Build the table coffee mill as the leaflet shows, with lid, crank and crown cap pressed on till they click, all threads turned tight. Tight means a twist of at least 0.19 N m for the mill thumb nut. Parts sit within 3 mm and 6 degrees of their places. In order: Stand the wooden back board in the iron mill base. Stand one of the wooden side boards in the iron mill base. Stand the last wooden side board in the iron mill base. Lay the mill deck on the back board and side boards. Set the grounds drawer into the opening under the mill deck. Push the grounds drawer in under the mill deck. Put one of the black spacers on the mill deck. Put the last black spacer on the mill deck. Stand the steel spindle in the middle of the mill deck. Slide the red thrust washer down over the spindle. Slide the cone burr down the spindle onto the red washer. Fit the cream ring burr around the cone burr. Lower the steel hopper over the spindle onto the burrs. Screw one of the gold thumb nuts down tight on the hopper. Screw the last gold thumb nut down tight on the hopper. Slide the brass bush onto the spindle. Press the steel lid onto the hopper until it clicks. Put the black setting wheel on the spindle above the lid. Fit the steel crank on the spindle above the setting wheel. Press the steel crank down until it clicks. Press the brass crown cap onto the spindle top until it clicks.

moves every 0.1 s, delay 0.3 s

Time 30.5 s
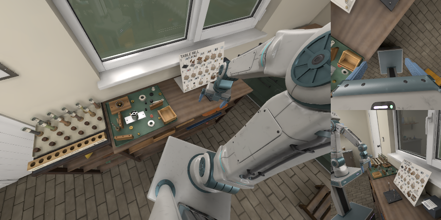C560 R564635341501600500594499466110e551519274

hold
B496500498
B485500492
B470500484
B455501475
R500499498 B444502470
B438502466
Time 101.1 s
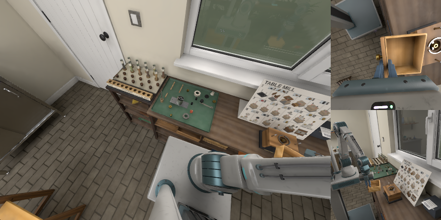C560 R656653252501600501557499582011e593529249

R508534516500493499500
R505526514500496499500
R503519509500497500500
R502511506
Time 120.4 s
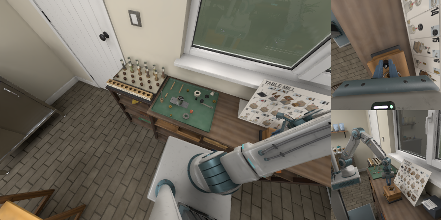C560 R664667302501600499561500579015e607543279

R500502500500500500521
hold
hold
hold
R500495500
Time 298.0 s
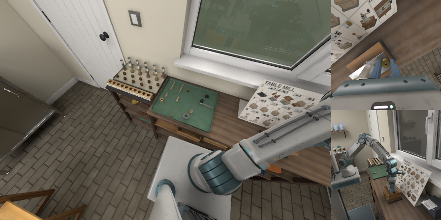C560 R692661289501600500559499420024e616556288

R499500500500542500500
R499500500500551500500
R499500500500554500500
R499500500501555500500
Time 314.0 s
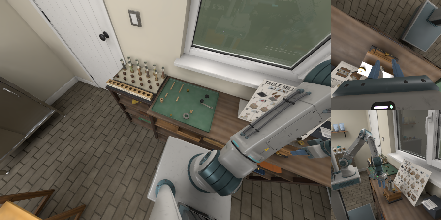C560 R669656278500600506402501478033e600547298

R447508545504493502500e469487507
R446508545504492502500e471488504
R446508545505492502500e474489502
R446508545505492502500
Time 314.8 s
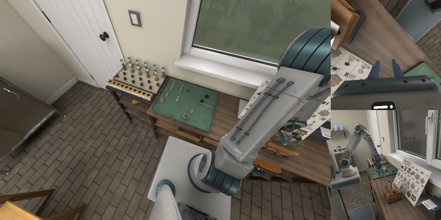C560 R625663314493598517409501458033e575535302

R447507545505491503500
R447507545505492503500
R447508545504492503500
R447508544504492503500e480508515
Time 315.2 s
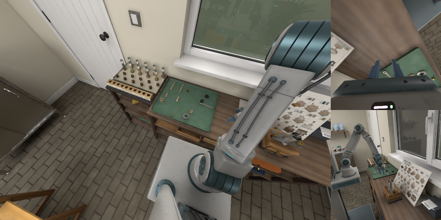C560 R603666332487597522415500448033e567534304

R447508544504492503500
R447507544504493503500
R446507545504493503500
R447508545503493503500
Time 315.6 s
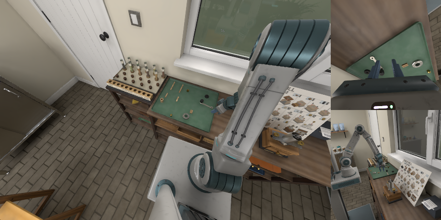C560 R581669350481595525421500439033e559536309

R449507547503493503500
R458506551503493503500
R468505556504493503500
R486504556503494503500
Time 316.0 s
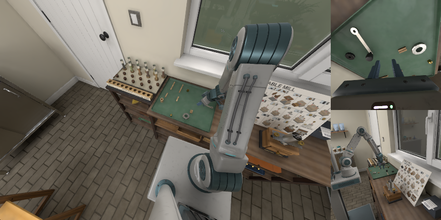C560 R559672368474593527428500431033e551540316

R499502552503495503500e495526523
R510500543502497502500e500523519
R513499535502498501500
R512499525
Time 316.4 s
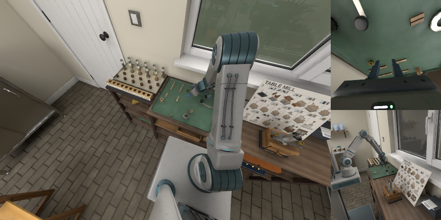C560 R546675390468590528435500424033e546549325

R509499516501499500500
R504500508
hold
hold
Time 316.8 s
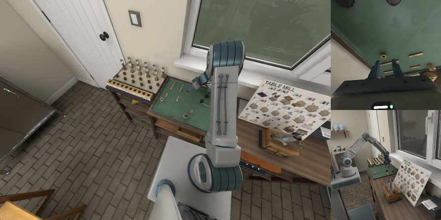C560 R549675404465589528437500422033e546558332

hold
hold
R497506500500500501509
R494513500
R492519502
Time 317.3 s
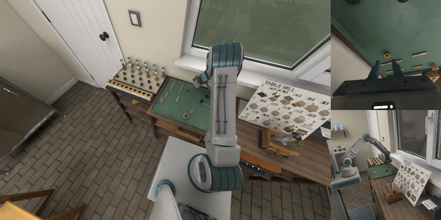C560 R550675406465589528438500422033e546559333

R492520505
R493517505
R495513504
R498507502
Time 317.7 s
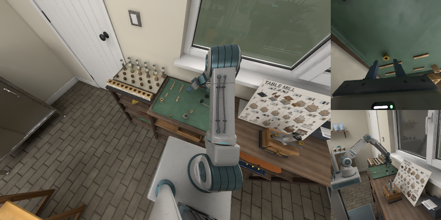C560 R548680407464589528438500422042e547562334

hold
hold
R500499500
hold
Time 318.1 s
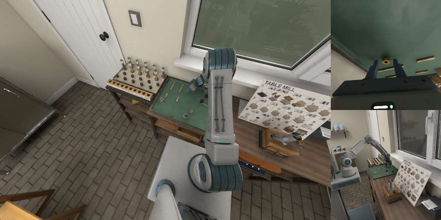C560 R546685408464589528438500422042e546566337

hold
R500500500500500500460
R500500500500500500460
R500500500500500500462
hold
R501495499
R502487498
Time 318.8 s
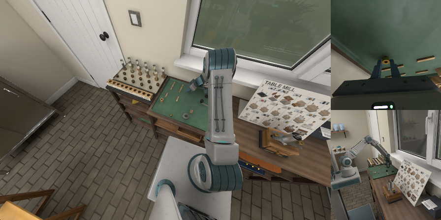C560 R546685408464589528438500422021e546566337

R507478493
R515473486
R524466480
R531459474
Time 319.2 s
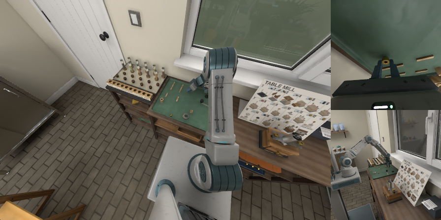C560 R546684408464589528438500422020e546564336

R535453470e509464471
R537451467e508465469
R536451468
R537451468
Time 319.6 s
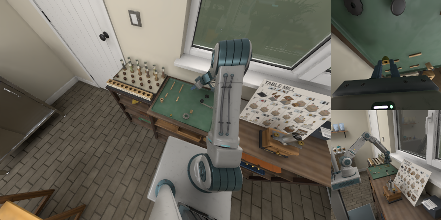C560 R555670401464589529438500422020e549553328

R538451468
R538453467
R540457465
R544464462
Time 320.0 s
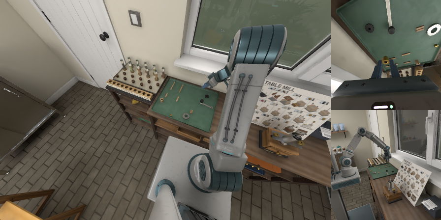C560 R570650388465589529438500422020e553540315

R548474459
R550485457500500500500
R552493456
R552497456
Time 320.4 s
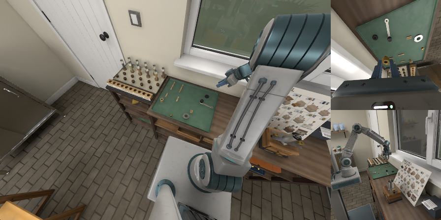C560 R586633374465589528438500422020e558531303

R553499455
R552500455e524507499
R553500456500500500500
R552501456
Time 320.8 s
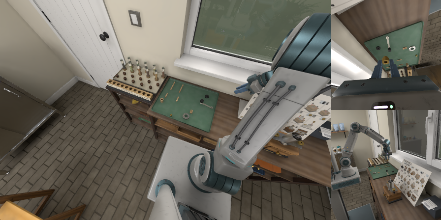C560 R607628356465589529437500422020e566529297

R553501456
R552502455
R552503455
R553504455
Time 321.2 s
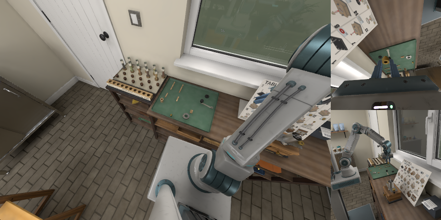C560 R628628338464589528438500422020e576532296

R553504456500500499500
R552504457
R548504459
R543504463e535525490
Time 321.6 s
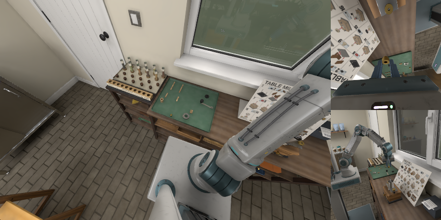C560 R647629322464589528438500422020e591538294

R536504469
R530503475
R523502481
R516502486
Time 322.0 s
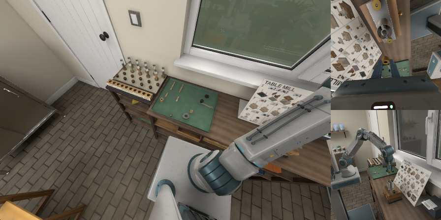C560 R669631303464589528438500422020e607548290

R509501492
hold
hold
hold
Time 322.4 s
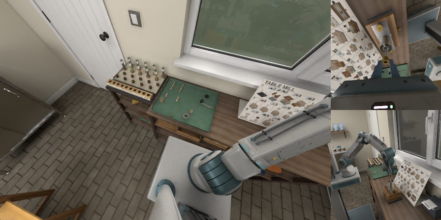C560 R678632295464589528438500422020e615555286

hold
R500500500
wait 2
R497500502503500503500
R493501505505500506500
R492501505506500508500
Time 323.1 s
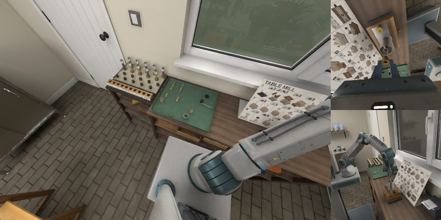C560 R680632294465589528438500422020e616555285

R493501505505499507500
R495505503
R498510501
R499517500
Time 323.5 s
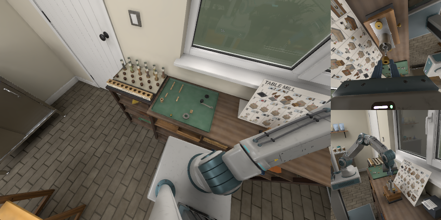C560 R678632295458584534438500422020e618557284

R500521500
R500520500
R500515500
R500508500
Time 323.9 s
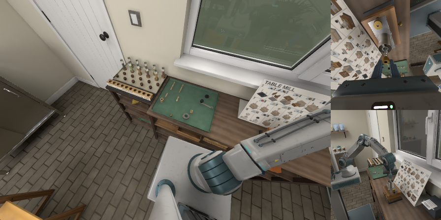C560 R677637296456583535438500421020e619559284

R500504500
hold
hold
hold
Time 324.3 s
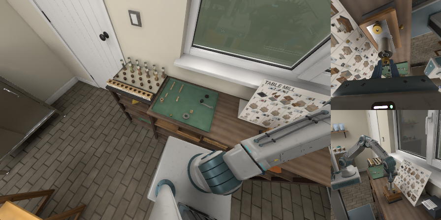C560 R677643296456583535438500421020e621561284

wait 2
R500502500
R500504500
R500505500
R500504500
R499503500
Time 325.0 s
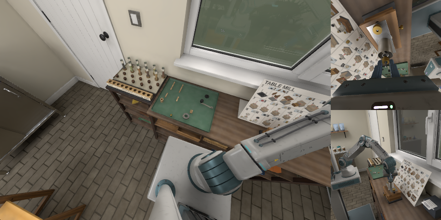C560 R677643296456583535438500421020e621561285

hold
hold
R500500500
hold
